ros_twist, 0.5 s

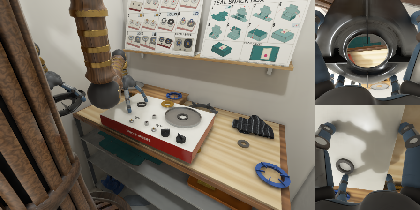R 486 -181 907, -6 -12 -99, 94 32 -9, 195, tips 0 -110 179, 108 -2 180, -2 107 180, -110 0 179. L 296 127 982, 14 -10 -98, -17 98 -13, 195, tips 0 126 167, 127 0 167, 0 -127 167, -127 0 167. Base. Camera -374 -473 1362, 88 11 -47, 12 -99 -1

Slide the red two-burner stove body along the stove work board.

right_twist: {linear: {x: 0.000, y: 0.000, z: 0.000}, angular: {x: 0.00, y: 0.00, z: 0.00}}
right_gripper: {position: 0.183}
right_thumb: {thumb_x: 0.000, thumb_y: 0.000, thumb_z: 0.000}
right_index: {index_x: 0.004, index_y: 0.004, index_z: -0.001}
right_middle: {middle_x: 0.004, middle_y: 0.005, middle_z: 0.000}
right_ring: {ring_x: 0.000, ring_y: 0.000, ring_z: 0.000}
left_twist: {linear: {x: 0.000, y: -0.001, z: 0.000}, angular: {x: 0.00, y: 0.00, z: 0.00}}
left_gripper: {position: 0.195}
left_thumb: {thumb_x: 0.000, thumb_y: 0.000, thumb_z: 0.000}
left_index: {index_x: 0.000, index_y: 0.000, index_z: 0.000}
left_middle: {middle_x: 0.000, middle_y: 0.000, middle_z: 0.000}
left_ring: {ring_x: 0.000, ring_y: 0.000, ring_z: 0.000}
cmd_vel: {linear: {x: 0.000, y: 0.000}, angular: {z: 0.000}}
